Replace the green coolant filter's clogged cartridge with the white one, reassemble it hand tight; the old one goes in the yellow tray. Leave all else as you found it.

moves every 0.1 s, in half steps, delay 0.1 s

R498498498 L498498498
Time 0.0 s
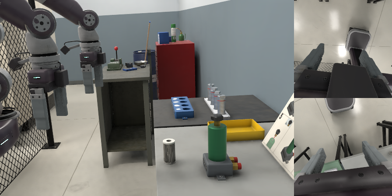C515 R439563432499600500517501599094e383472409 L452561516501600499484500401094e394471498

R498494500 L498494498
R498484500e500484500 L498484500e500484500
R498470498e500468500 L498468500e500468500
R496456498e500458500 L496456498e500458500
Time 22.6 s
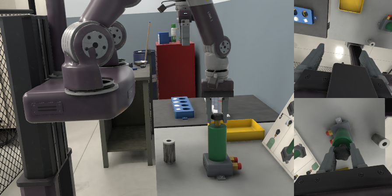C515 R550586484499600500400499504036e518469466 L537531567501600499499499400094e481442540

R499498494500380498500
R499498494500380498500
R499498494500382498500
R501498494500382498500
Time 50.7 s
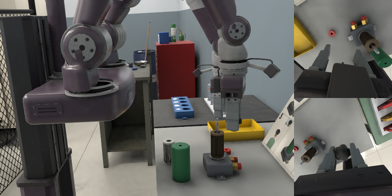C515 R549572433501600500464500407037e510457435 L559585501500600500441500419064e519472514

L462510425
L471534442
L482562465
L490578483498502500500
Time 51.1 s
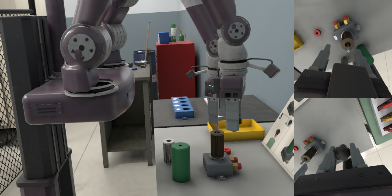C515 R549572433501600500464500407037e510457435 L552586485500600500441500419064e516472505

L495568497
L496548501
L498524501
hold
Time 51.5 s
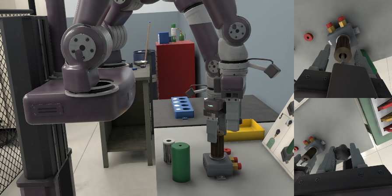C515 R549573433501600500464500407037e510457435 L551600483499600500441500420064e520482501

L498500500
L498500500500500500467
hold
L498498501
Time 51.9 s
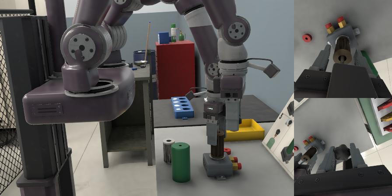C515 R549572433501600500464500407037e510457435 L551601483500600500441500420049e521483500

hold
hold
hold
L498478501
L500456502
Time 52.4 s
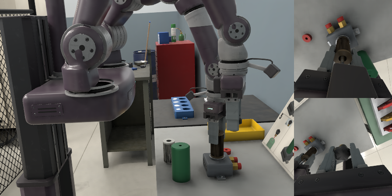C515 R549573433501600500464500407037e510457435 L551601483500600500441500420041e521483500

L500432502
L498412501
L498398500
L500396500
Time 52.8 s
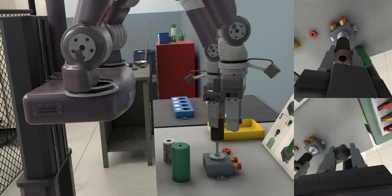C515 R549573433501600500464500407037e510457435 L551585483500600499441500420041e516473503

L500412502
L500436502
L498466501500498500500
hold
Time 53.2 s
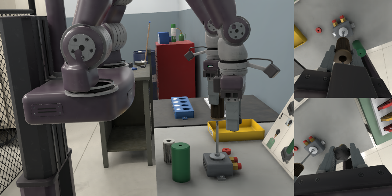C515 R549572433501600500464500407037e510457435 L551568483500600499441500420041e509462507

hold
hold
L507498524500502500500
L516498553500504500500
L524500580500504500500
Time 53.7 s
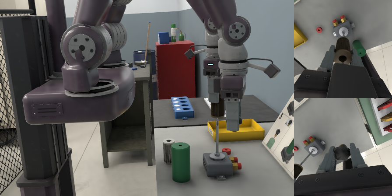C515 R549573433501600500464500407037e510457435 L552568485500600500441500420041e508462509

L528504597502504500500
L532508606502506500500
L532510606502506499500
L533514604502504499500
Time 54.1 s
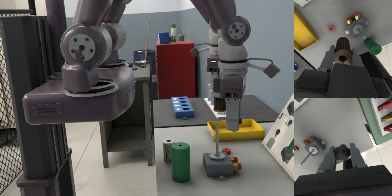C515 R549572433501600500464500407037e510457435 L558569504499600499438499422041e512462518

L533520603502504499500
L533526603502506499500
L532532600502506499500
L531542596502506499500
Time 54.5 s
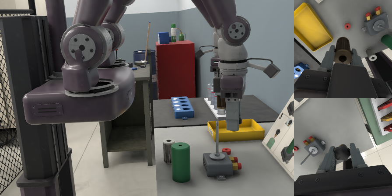C515 R549572433501600500464500407037e510457435 L566574526499600499435499424041e518466529

L528552591500506498500
L526564582500506498500
L522574573502506499500
L519586560502504499500
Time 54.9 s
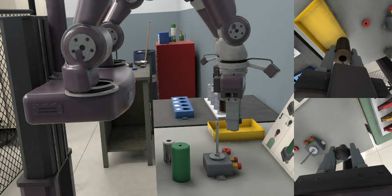C515 R549572433501600500464500407037e510457435 L572585546499600499431499427041e526476540

L514592546502504499500
L508590529500506498500
L503580513
L501560504
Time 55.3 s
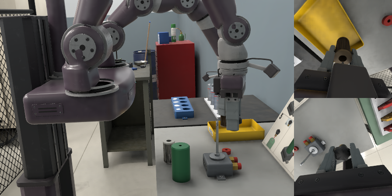C515 R549572433501600500464500407037e510457435 L576605556499600499429499430041e534493547

L500536500503502497523
L498516500
hold
hold
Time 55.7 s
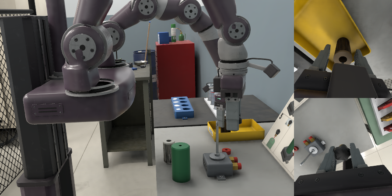C515 R549572433501600500464500407037e510457435 L576614557500600500428500431064e536500548

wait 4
L497498497
hold
hold
hold
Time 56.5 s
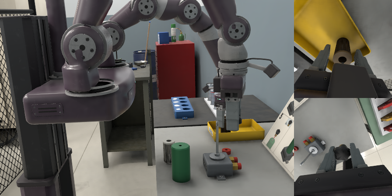C515 R549572433501600500464500407037e510457435 L576614557500600501428501431064e536500548

L498476500498498501504
L499452498
L495440497500496500500
L486442490500496500500
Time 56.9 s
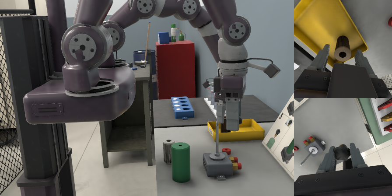C515 R549572433501600500464500407037e510457435 L576608556500600500429500430068e535496548

L464462471500496500500
L442482451500496500500
L428494440500494500500
L421496434500494502500
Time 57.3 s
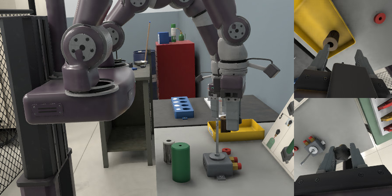C515 R549572433501600500464500407037e510457435 L567601549501600500431500428068e530486544

L419498433498494501500
L419498433498496501500
L419500433500496502500
L419500433500494502500
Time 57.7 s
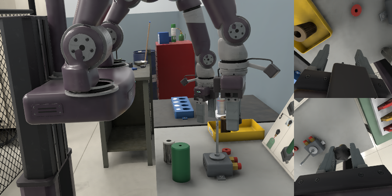C515 R549572433501600500464500407037e510457435 L550601535500600500434500425068e525479535

L419500433498494500500
L421498436498494500500
L421500436500494502500
L419500435500494502500
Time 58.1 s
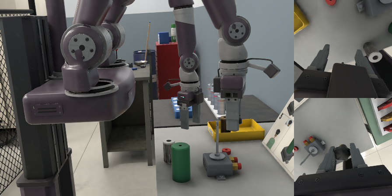C515 R549572433501600500464500407037e510457435 L533601521501600500438500422068e520476525

L421500434
L427500437500496502500
L442500451
L462500468498496501500
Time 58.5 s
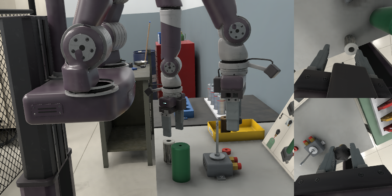C515 R549573433501600500464500407037e510457435 L517602507500600500440500420068e511475511

L485498484
L497498495
hold
hold
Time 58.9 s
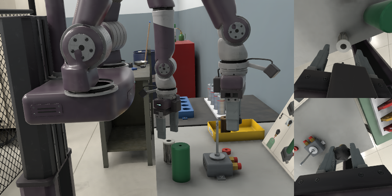C515 R549573433501600500464500407037e510457435 L513602504500600500441499419068e505476509

L499524498500500498500
L499548496
L501554496
L500548500500502500500
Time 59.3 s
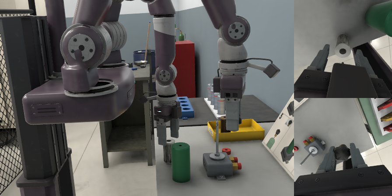C515 R549572433501600500464500407037e510457435 L514609503500600500441500419068e506481508

L498528501
hold
hold
hold
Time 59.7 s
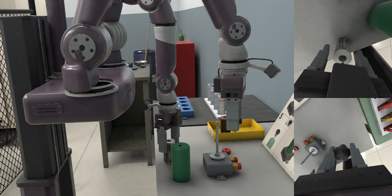C515 R549572433501600500464500407037e510457435 L514614503500600500441500419068e506488508

L500500500500500500463
hold
hold
hold
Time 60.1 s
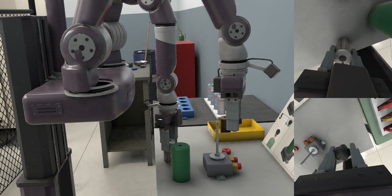C515 R549573433501600500464500407037e510457435 L514614503500600500441500419040e506488508

L496498501
hold
hold
hold
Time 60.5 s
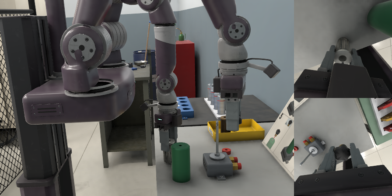C515 R549572433501600500464500407037e510457435 L514614503500600500441500419040e506488508

L500474500
L502444500
L505418497
L507404496
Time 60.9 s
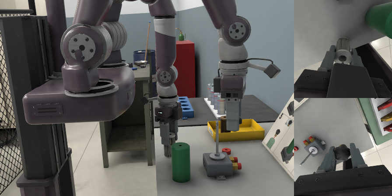C515 R549573433501600500464500407037e510457435 L515606503500600500441500419040e506482508

L510422494
L510452494
L510464494
L512464495
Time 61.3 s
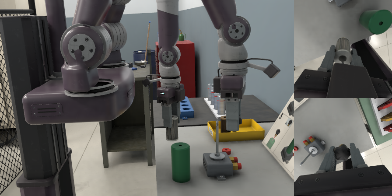C515 R549573433501600500464500407037e510457435 L517592502500600500441500419040e509466507

L512462495
L511466490
L515468489
Re498500500 L519470490e493478502
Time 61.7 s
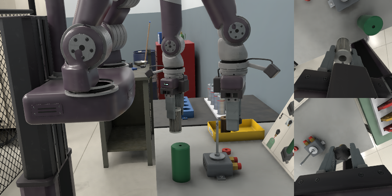C515 R549572433501600500464500407037e510457435 L520584500500600499441499419040e510459506

L521470491500498498500
L521470491
L526470488
L547462474
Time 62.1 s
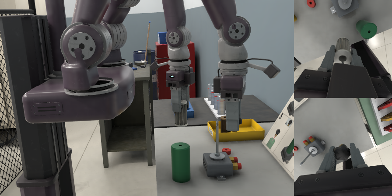C515 R549573433501600500464500407037e510457435 L525578497500600500441500419040e507454508

L571456461
L585462455
L590474452
L576486459
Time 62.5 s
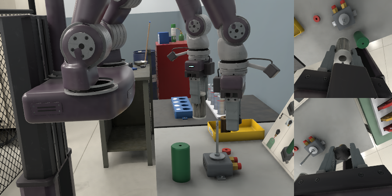C515 R549572433501600500464500407037e510457435 L541570489500600500441500419040e507453508

L555494470500500498500
L530496485
L507498496
hold
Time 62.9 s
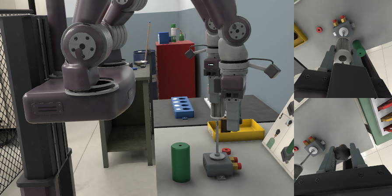C515 R549573433501600500464500407037e510457435 L551568483500600500441500419040e512458505

hold
hold
hold
hold
L497498503
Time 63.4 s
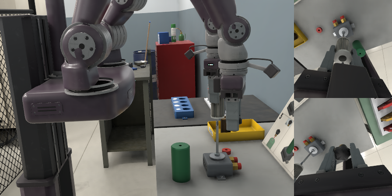C515 R549573433501600500464500407037e510457435 L551568483500600500441500419040e512458505

hold
hold
hold
L498520500
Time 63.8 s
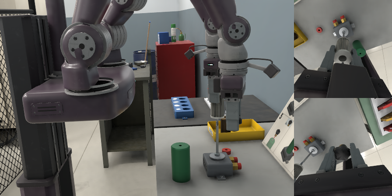C515 R549572433501600500464500407037e510457435 L551568483500600500441500419040e512458505

L498542500
L498560500
L498572501498500500500
L498584501
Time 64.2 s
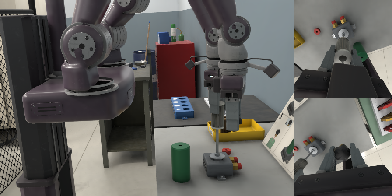C515 R549573433501600500464500407037e510457435 L551579483500600500441500419040e516462503

L498586501
L496576501
L498560501
L496542501
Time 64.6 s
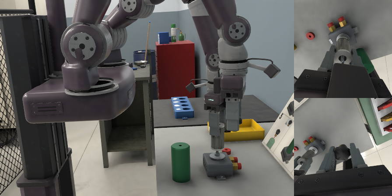C515 R549573433501600500464500407037e510457435 L551596483500600500441500419040e524475499

L498528501
L498514501
hold
hold
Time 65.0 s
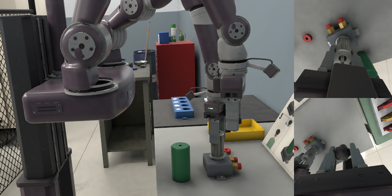C515 R549572433501600500464500407037e510457435 L551601483500600500441500419040e526480497

hold
L498504501500500500528
hold
hold
hold
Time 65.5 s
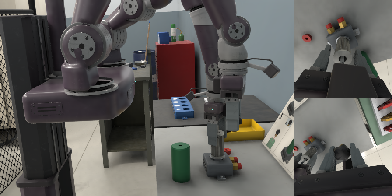C515 R549573433501600500464500407037e510457435 L551602483500600500441500419068e527481497

hold
hold
hold
L498474501
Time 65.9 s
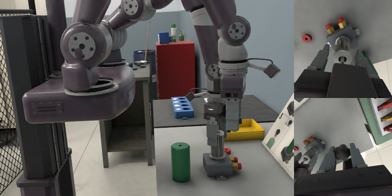C515 R549572433501600500464500407037e510457435 L551602483500600500441500419068e527480497

L500448502
L502422507
L506410518
L513430538
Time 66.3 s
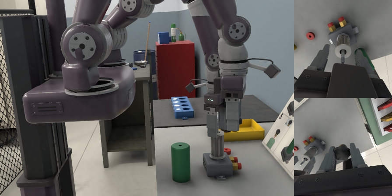C515 R549573433501600500464500407037e510457435 L552592484500600500441500419068e523473500

L525462559500500500488
L537492579
L541514588
L537538585
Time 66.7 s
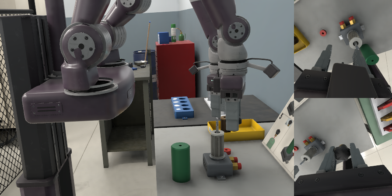C515 R549572433501600500464501407037e510457435 L557583495501600499441500419056e522466509

L531560575502500500500
L525578559
L518590545
L511598529
